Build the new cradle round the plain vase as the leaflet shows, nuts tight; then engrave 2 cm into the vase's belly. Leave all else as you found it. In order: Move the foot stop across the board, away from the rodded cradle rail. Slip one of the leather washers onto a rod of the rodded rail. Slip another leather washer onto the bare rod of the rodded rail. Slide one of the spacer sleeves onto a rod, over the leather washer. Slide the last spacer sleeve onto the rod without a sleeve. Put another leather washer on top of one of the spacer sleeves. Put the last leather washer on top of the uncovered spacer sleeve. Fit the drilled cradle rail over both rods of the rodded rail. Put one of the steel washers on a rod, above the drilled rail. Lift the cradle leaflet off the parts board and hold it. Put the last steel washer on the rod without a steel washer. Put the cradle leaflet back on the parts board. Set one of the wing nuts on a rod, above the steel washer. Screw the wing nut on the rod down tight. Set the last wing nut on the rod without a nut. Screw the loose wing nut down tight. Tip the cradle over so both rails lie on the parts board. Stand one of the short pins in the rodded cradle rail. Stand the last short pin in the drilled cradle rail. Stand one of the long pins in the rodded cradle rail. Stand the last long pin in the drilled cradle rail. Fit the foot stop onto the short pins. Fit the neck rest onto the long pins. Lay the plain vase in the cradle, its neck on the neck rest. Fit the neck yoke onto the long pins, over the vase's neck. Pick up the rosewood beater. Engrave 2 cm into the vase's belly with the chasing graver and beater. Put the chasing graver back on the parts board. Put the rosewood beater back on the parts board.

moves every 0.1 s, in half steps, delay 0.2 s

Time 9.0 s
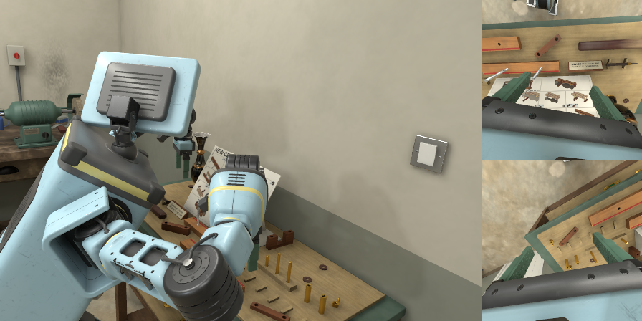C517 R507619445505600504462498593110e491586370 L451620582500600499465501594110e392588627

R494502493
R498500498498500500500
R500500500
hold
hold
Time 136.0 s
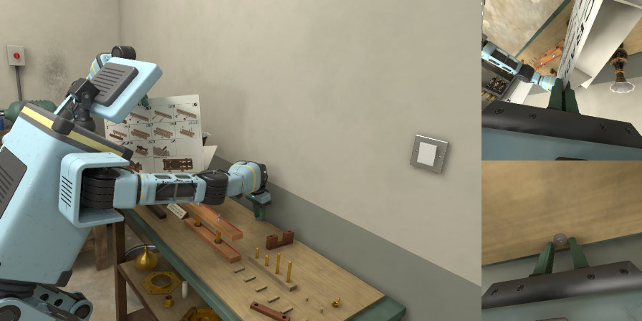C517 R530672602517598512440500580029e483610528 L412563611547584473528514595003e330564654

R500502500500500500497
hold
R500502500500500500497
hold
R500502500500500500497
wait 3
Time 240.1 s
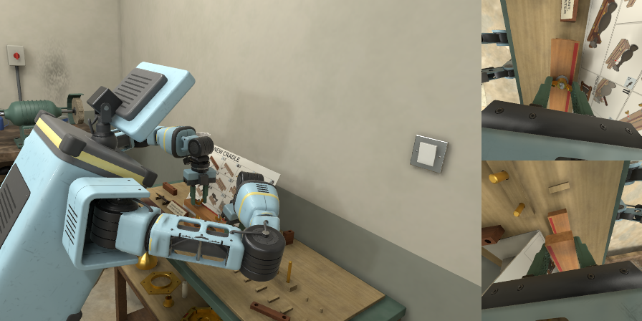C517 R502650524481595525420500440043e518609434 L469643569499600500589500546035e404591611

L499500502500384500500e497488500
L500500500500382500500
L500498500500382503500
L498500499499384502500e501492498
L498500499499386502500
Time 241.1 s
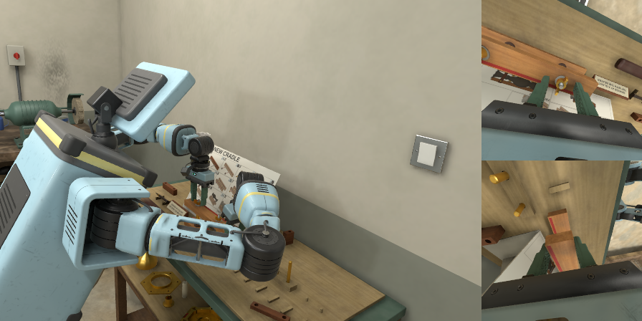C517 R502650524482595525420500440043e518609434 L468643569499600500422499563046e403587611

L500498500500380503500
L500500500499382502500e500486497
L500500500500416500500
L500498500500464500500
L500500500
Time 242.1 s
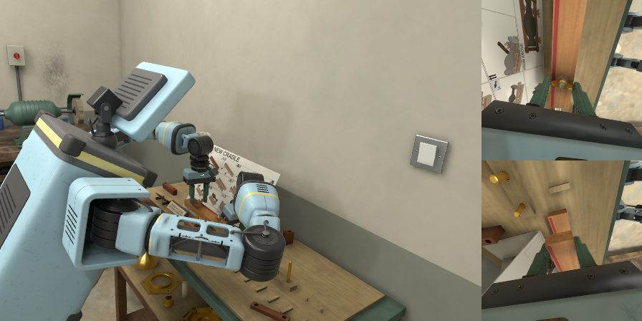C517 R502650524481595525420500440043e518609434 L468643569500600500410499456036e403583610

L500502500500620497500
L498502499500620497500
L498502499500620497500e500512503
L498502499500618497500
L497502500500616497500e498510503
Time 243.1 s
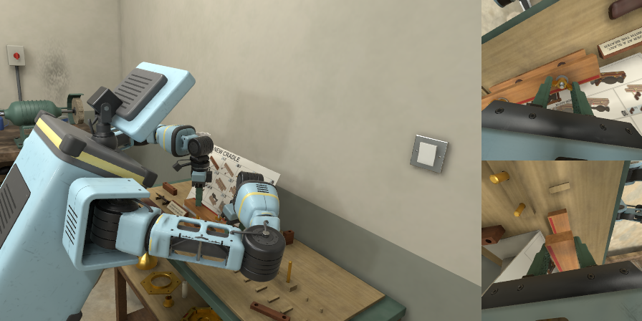C517 R502650524482595525420500440043e518609434 L469643569501600500510500599035e404589611

L496502502501614498500
L496504502501596498500
L498502503500552500500
L498502503502516501500
hold
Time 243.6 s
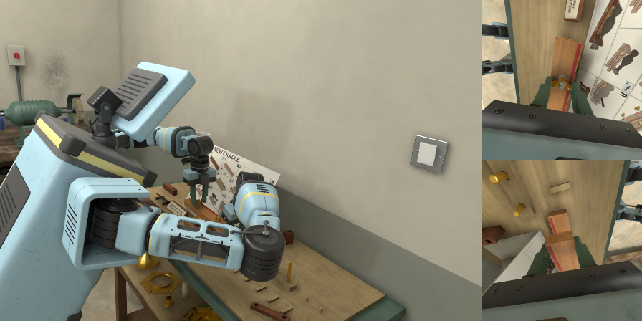C517 R502650524482595525420500440043e518609434 L469643568501600499587500549035e403592611

hold
L500500500500500500500
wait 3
L498502503500452503511
L498502503500404503500
L498502503500386503500e496494502
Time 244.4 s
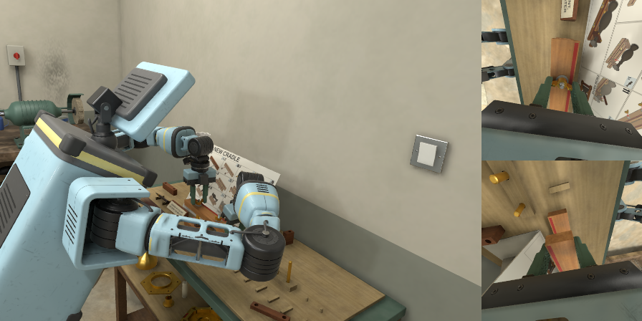C517 R502650524482595525420500440043e518609434 L469643569500600499587500550035e404592611

L499500502500386503500
L500500500499384502500e497488500
L498500499499382502500
L500500500498382503500
L500500500498384503500e501492498
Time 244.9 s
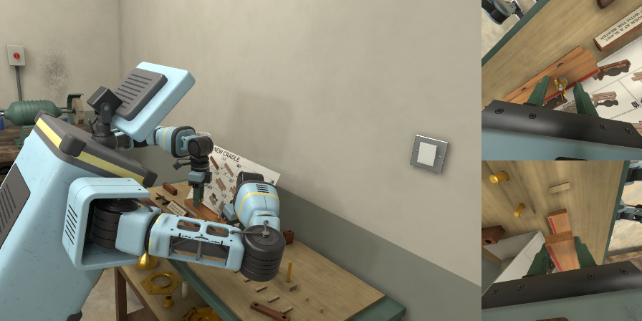C517 R502650524482595525420500440043e518609434 L468644569500600499510501600046e403591611

L500500500499386504500
L498500499500386503500
L500500500499386502500e497488500
L500500500499386502500
L500498500500386503500
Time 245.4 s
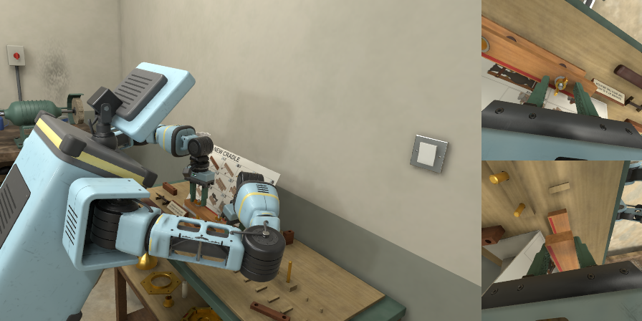C517 R502650524482595525420500440043e518609434 L468644569500600499417500555046e403589611

L500500500499386504500e498490499
L500500500499408502500
L500500500500452500500
L499500502500486500500
hold
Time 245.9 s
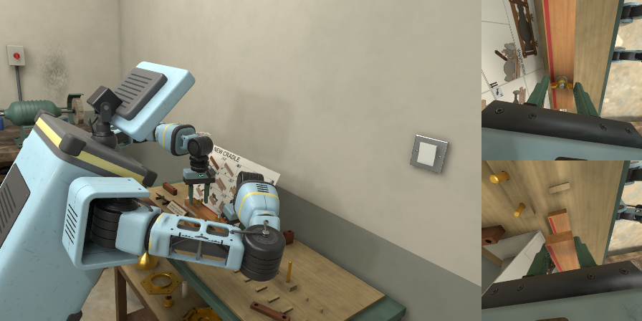C517 R502650524482595525420500440043e518609434 L468644569500600499409500459046e402586611

L500500500
L500500500500524500474
L500500500501570498500e500502500
L501500498502606497500
L500500497501618496500
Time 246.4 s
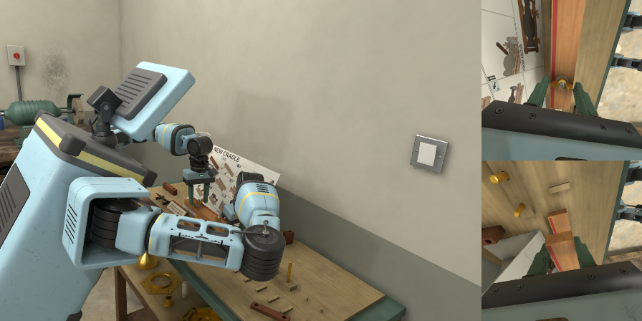C517 R502650524482595525420500440043e518609434 L468644570500600499406500466036e402586611

L500500497500620497500e498510503
L498500499501618496500
L498500499501614496500
L498500499501614496500e499506502
L498500499500614497500
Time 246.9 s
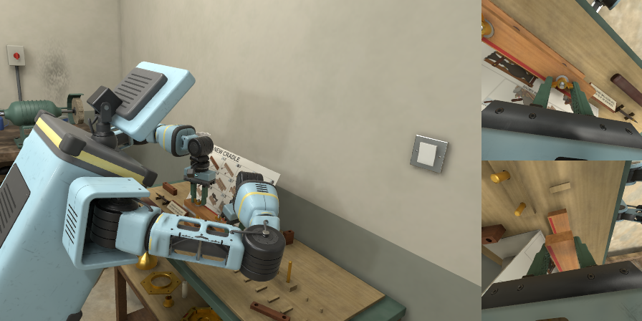C517 R502650524482595525420501440043e518609434 L469644569500600499419501559035e403589611

L496500499500614497500
L497500500500614497500e499506502
L496500502500614497500
L496500502500614497500
L496500502501616496500
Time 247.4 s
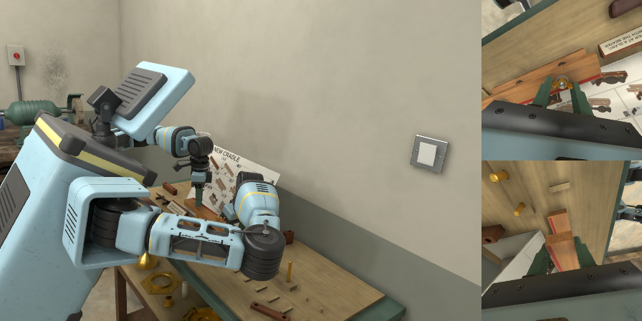C517 R502650524482595525420500440043e518609434 L469644569501600499512501599035e403591611

L498500503502610497500e499504502
L499498504501570498500
L499498504503526500500
hold
hold
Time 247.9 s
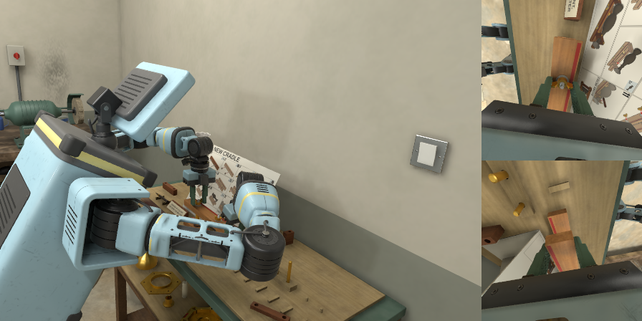C517 R501650524481595525420500440043e518609434 L469644568500600498588501548035e403593611

L500500500500500500500
hold
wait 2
L499498502502454501511
L498498503500408503500
L496498505500390503500e496492502
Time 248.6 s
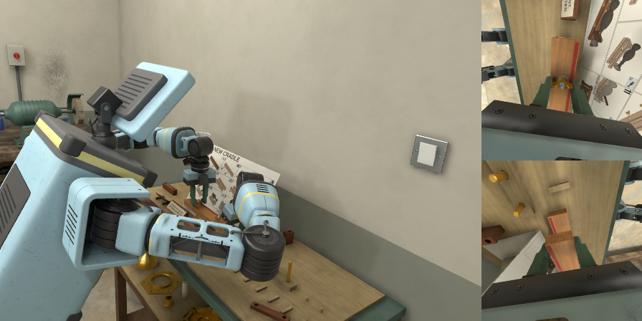C517 R502650524481595525420500440043e518609434 L469644568500600498589500546035e404593611

L499500502499386504500
L500500500498384503500e497488500
L500500500498382503500
L500498500499380504500
L500500500499380504500e497490500
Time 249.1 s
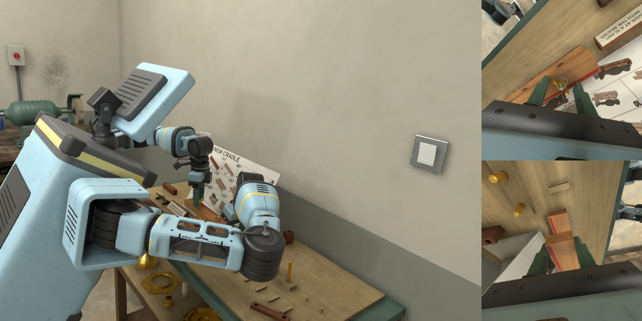C517 R502650524481595525420500440043e518609434 L468644569500600499512501599046e403591611

L500500500499380504500
L499500502499380504500
L500500500500382503500e497488500
L500498500500382503500
L498498499498380503500
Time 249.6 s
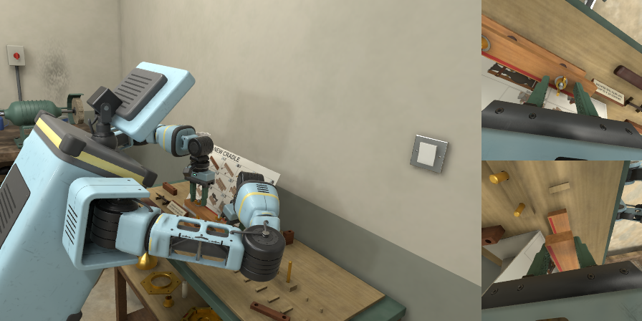C517 R502650524481595525420500440043e518609434 L468644569500600498416501554046e403589611

L500500500498380503500e496486499
L500500500499416502500
L500500500500464500500
hold
L500500500
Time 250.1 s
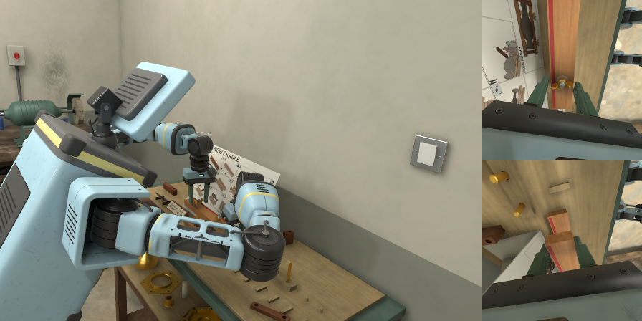C517 R502650524481595525420500440043e518609434 L468643569501600498410500457046e402585611

hold
hold
L500500500501550498474
L500500500502600497500
L500500500502618497500e502510501
L500500497500620497500
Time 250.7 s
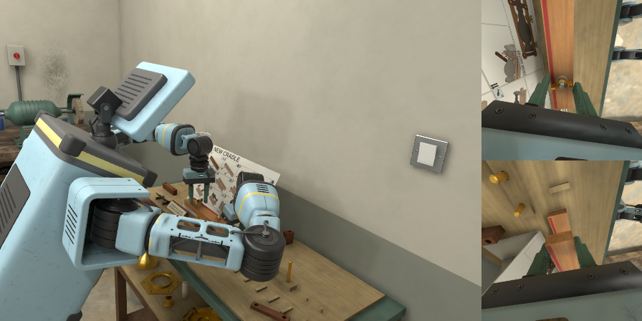C517 R502650524481595525420500440043e518609434 L468644569501600498403500477036e402586611

L500500497501620496500
L500500500501620496500e499504502
L500500500501620496500
L500500500502618494500
L500500500502616494500
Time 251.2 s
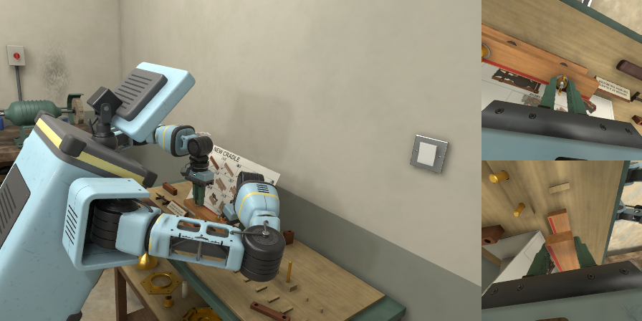C517 R502650524481595525421500439043e518609434 L468644569501600498437502577020e402589611

L500500500502616497500e504504498
L499500502502614497500
L500500500502614497500
L499502502501614496500e499508502
L500502503501612496500
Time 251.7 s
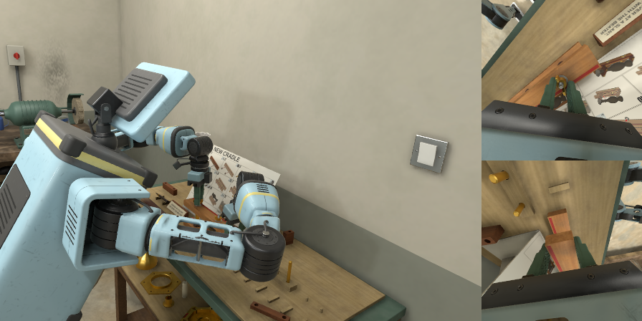C517 R502650524481595524420500439043e518609434 L469644569501600498539502592020e403592612

L500502503502580497500
L500500503501534498500
hold
L500500503500500500500
hold
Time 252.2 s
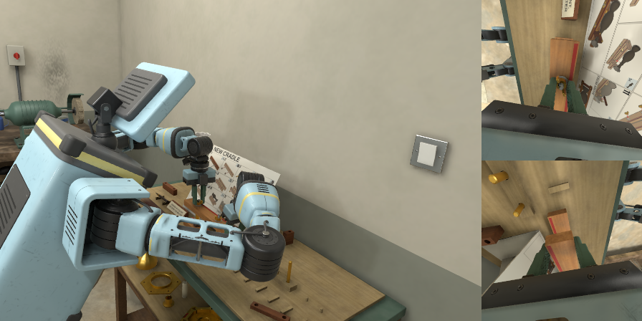C517 R502650524481595524420499440043e518609434 L469644569501600497588500547020e403594612

hold
L500500500500452503526e501490498
L500500500499404504500
L500500500499386504500
L500502500499386504500e501492498
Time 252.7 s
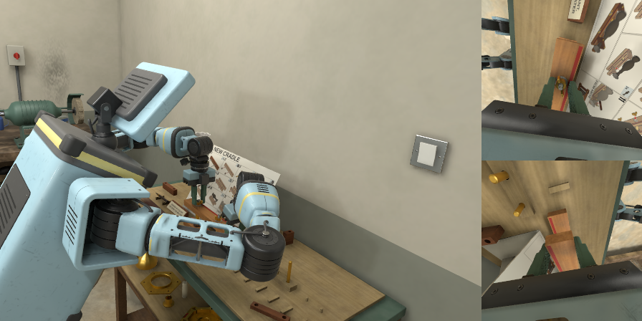C517 R502650524481595525420500439043e518609434 L469644569501600498575501566032e403593612

L500500500499384504500
L500500500499382504500
L500500500498380506500e497488500
L500500500496380505500
L501498498498380503500
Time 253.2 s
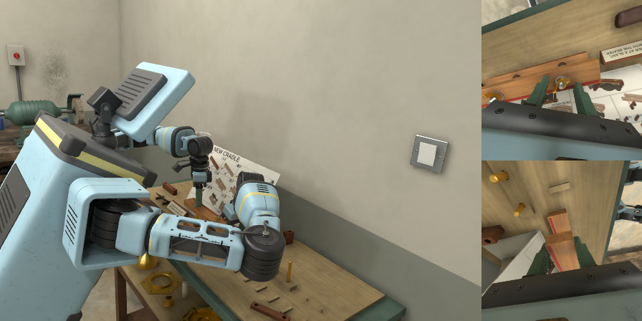C517 R502650524481595525420500439043e518609434 L468644569501600498476502597046e403591612

L500500500499380504500e497490500
L500500500498382506500
L500500500498382506500e497488500
L500502500498380506500
L501500498499382504500
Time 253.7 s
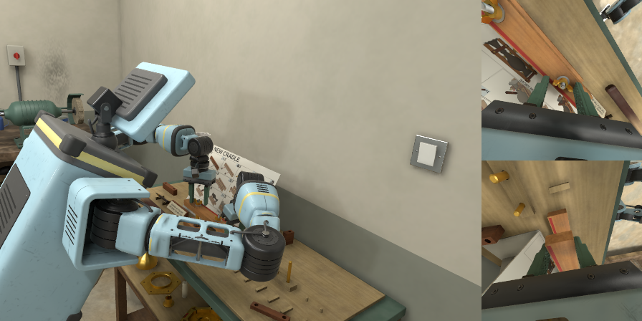C517 R502650524481595525420500439043e518609434 L469644569501600497402501521046e402588611

L500500500499420502500e498490499
L500498500500468500500
hold
hold
L500500500500548497474
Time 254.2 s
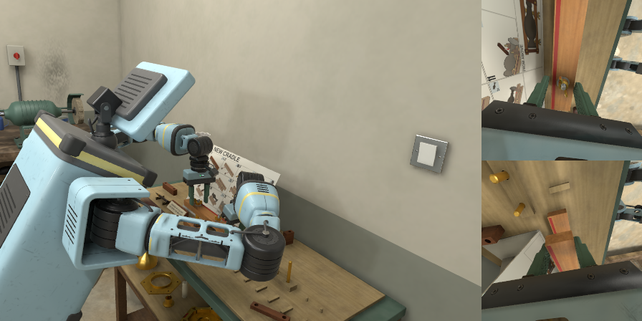C517 R502650524481595525420500439043e518609434 L469644569501600497412500453046e402586611

L498500499501596496500
L497502500501614496500e502510501
L502500501502614494500
L502500497502614494500
L501500496501614496500e503510500
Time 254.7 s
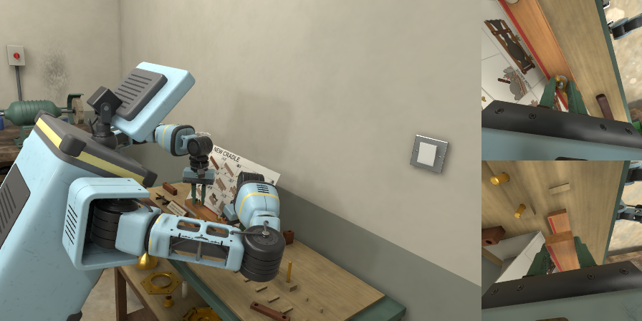C517 R502651524481595525420500440043e518609433 L468644569501600497402501518021e402588612

L500500497501614496500
L498500499501614496500e499506502
L499502502502614494500
L499500502502614494500
L499500502501616496500e499508502
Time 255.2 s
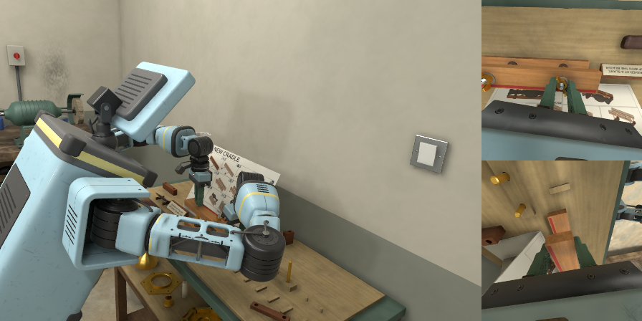C517 R502650524482595525420500440043e518609434 L469644569501600497468503595020e403590612

L499500502502616497500
L499502502504614495500e500502500
L499502502502614494500
L499500502501592496500
L499500502501546498500
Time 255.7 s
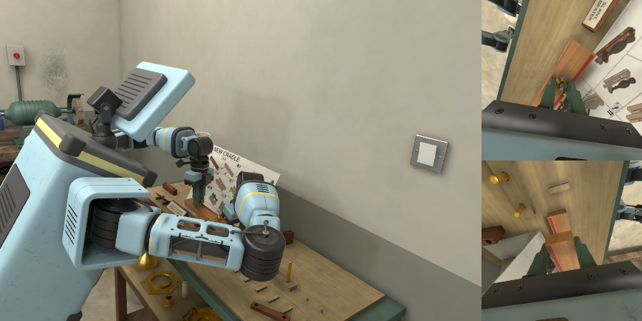C517 R502650524482595525420500440043e518609434 L469644569501600497568501573020e403593612

hold
hold
R500500500 L500500500499452502526
L500500500499406504500
L500500500499388504500e501490498
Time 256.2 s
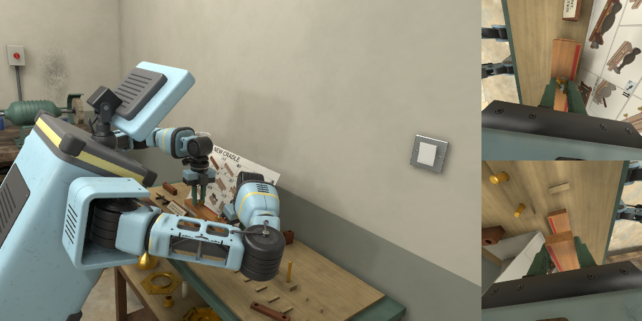C517 R502650524482595525420500440043e518609434 L468644569501600498585501553020e403594612

L500500500499386504500
L500498500499386504500
L500500500498386503500e501492498
L500500500498386503500
L500500500499386504500
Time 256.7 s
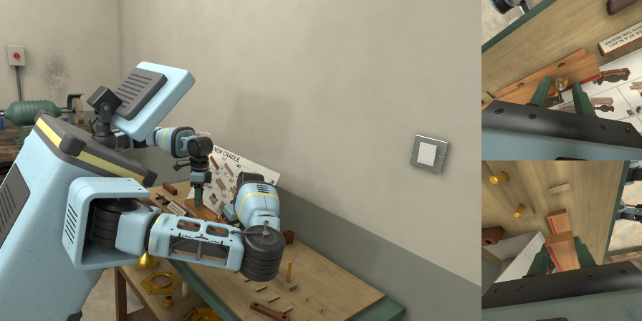C517 R502651524481595525420500440043e518609434 L469644569501600498497502600046e403592612

L500500500498386506500e501492498
L500500500499386504500
L500498500499386504500e497488500
L498500499498386503500
L500500500498386503500e497488500
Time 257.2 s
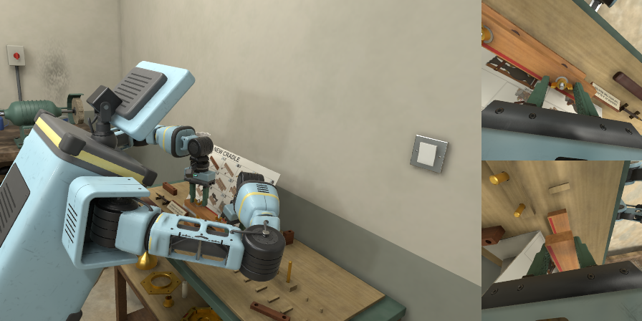C517 R502651524481595525420500440043e517609434 L469644569501600498411501545046e403590611

L500500500499382504500
L500498500499404504500
L500500500499450502500
L500500500
L498500499500498500500
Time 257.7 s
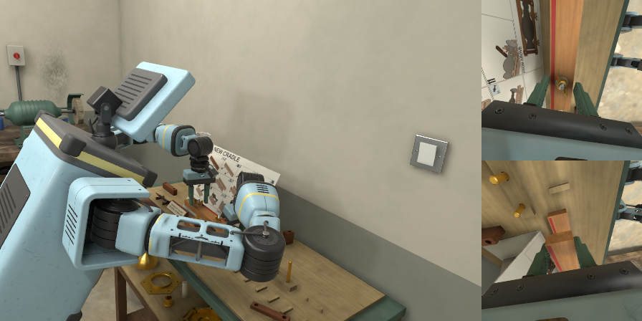C517 R502651524481595525420500440043e518609434 L469644569501600498412499453046e403588611

hold
L500500500
L500500500500522500474
L500500500501562498500e500500500
L500500500501592496500
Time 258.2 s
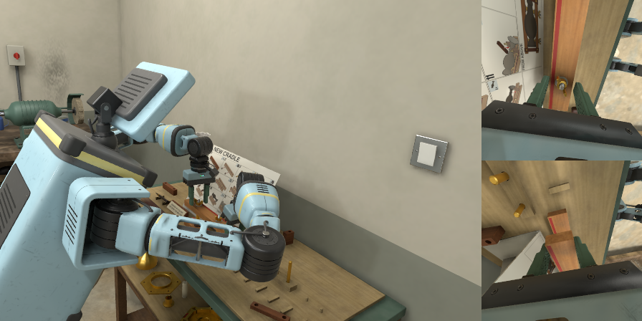C517 R502651524481595525420500440043e518609434 L469644569501600498412499452046e402588611

L500500500501604496500
L499502502501606496500e503508500
L499502502501606496500
L499500502502606497500
L499500502502606497500
